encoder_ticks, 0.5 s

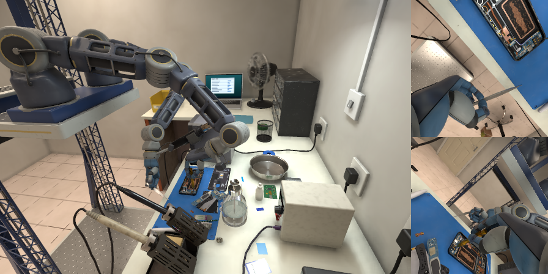R joints -27 99 -54 59 -121 -100 -21, 632 -101 94, -21 2 -98, -97 9 21, 0, tips 20 36 102, 20 49 106, 4 40 103, -9 32 50. L joints 32 111 41 117 19 -31 45, 468 -118 24, 15 -94 -32, 11 -30 95, 0, tips 15 -31 90, 16 -42 92, 5 -37 57, -8 -35 51. Torso joints 724. Camera 813 -630 516, -21 87 -45, 98 20 -6
1738,3173,1438,2715,670,909,1815,0,20,36,102,20,49,106,4,40,103,-9,32,50,2412,3306,2509,3378,2266,1692,2564,0,15,-31,90,16,-42,92,5,-37,57,-8,-35,51,724

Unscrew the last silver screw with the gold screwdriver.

1639,3191,1392,2740,578,972,1627,0,16,41,100,19,41,103,5,41,103,-9,32,50,2412,3306,2509,3379,2266,1692,2564,0,14,-34,88,17,-39,90,5,-37,57,-8,-35,50,723
